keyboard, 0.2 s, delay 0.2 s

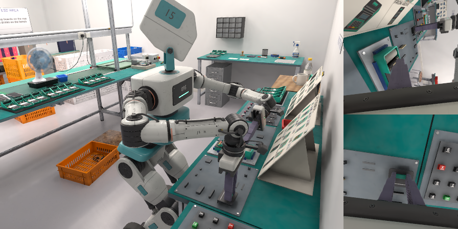R 184 571 649, 0 100 0, -51 0 -86, 27. L 324 535 953, -57 47 -67, -30 -88 -36, 0. Base. Camera 1361, -1 39 92, 100 3 0

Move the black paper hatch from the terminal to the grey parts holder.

R> z15
